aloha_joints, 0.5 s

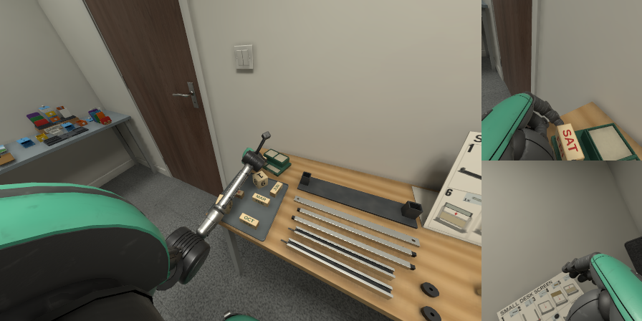R joints -20 8 89 141 104 -62 29, 268 -456 376, 83 50 -24, 56 -74 39, 96, tips 15 -12 123, 21 106 124, 4 106 125, -13 107 122, -28 104 102. L joints 27 13 -1 86 -20 -59 99, 662 365 53, 69 -15 -71, -21 -98 0, 30, tips 15 -17 124, 15 -78 126, 6 -45 62, -10 -43 56, -22 -42 51. Torso joints 221. Base. Head 36 32. Camera 140 53 532, 60 50 -63, 58 -81 -9
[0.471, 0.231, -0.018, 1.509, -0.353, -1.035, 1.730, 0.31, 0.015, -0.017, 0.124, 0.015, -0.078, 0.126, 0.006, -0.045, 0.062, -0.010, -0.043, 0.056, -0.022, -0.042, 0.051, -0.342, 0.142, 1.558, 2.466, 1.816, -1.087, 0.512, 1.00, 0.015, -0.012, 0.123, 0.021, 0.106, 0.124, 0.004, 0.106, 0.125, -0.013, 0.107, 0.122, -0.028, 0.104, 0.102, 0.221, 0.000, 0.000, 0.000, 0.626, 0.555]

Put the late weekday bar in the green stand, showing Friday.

[0.482, 0.214, -0.024, 1.466, -0.378, -1.018, 1.753, 0.16, 0.016, -0.032, 0.122, 0.016, -0.063, 0.124, 0.006, -0.044, 0.063, -0.010, -0.043, 0.056, -0.021, -0.041, 0.052, -0.342, 0.142, 1.559, 2.466, 1.816, -1.087, 0.512, 1.00, 0.015, -0.012, 0.123, 0.021, 0.106, 0.124, 0.004, 0.106, 0.125, -0.013, 0.107, 0.122, -0.028, 0.104, 0.102, 0.221, 0.000, 0.000, 0.000, 0.626, 0.555]
